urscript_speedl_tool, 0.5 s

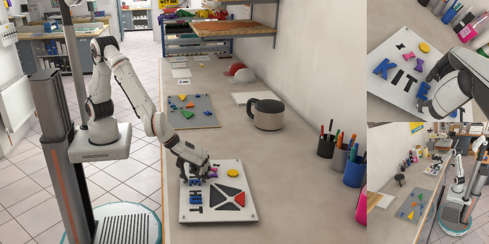R 19 715 972, 1 100 0, 100 -1 -2, 33, tips 20 29 176, 21 103 178, 9 63 92, -15 60 81, -31 59 73. Base. Camera 764, -2 43 90, 100 4 0

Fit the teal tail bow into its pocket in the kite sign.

speedl(in_tool([0.024, -0.001, -0.018, 0.00, 0.00, 0.00]), a=5)
rq_move(206)
set_thumb([0.000, 0.011, 0.002])
set_index([0.000, -0.011, 0.000])
set_middle([0.000, -0.004, 0.020])
set_ring([0.000, -0.003, 0.019])
set_little([0.002, -0.003, 0.016])
set_base([0.000, 0.000, 0.000])
